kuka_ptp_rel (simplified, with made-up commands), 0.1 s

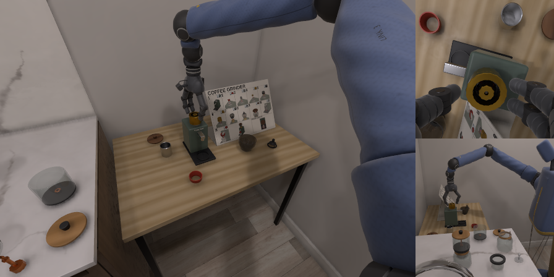R joints 121 27 -122 87 -74 28 127, 864 -193 224, 0 0 -100, 94 34 0, 66, tips 0 -45 177, 15 43 178, -15 44 178. Torso joints 565. Base. Head -17 37. Camera 141 -31 635, 76 -23 -61, -30 -96 0

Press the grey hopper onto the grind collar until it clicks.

PTP_REL {A1 0.82, A2 0.19, A3 -0.58, A4 0.07, A5 0.00, A6 0.64, A7 -0.38}
GRIP(91.3)
SET_thumb({thumb_x 0.0, thumb_y -6.8, thumb_z 0.0})
SET_index({index_x 0.0, index_y 6.7, index_z 0.0})
SET_middle({middle_x 0.0, middle_y 6.8, middle_z 0.0})
